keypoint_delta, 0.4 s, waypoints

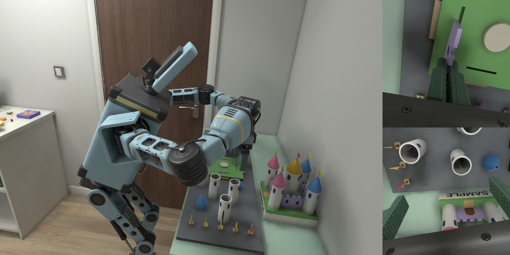R 208 459 776, -1 100 1, 0 -1 100, 110. L 292 615 1102, 0 100 1, -99 0 15, 3. Base. Camera 1570, 2 40 92, 100 -5 0

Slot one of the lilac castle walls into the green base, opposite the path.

R500500500 L487501463505499498496499499
